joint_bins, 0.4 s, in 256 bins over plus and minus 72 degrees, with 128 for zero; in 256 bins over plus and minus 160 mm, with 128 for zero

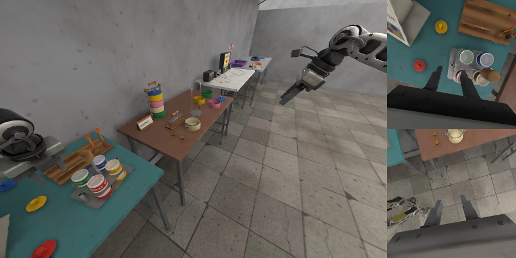R joints 116 69 -104 66 -69 85 -46, 510 -476 350, 32 26 -91, 69 -72 3, 44. L joints 57 60 -51 105 -120 103 88, 460 359 202, 17 23 -96, 80 -60 0, 44. Torso joints 469. Base. Camera 125 -20 557, 78 -18 -60, -23 -97 0

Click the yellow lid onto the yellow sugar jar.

128 128 128 128 128 128 128 101 122 140 130 111 127 112 109 101 128 128 128 128
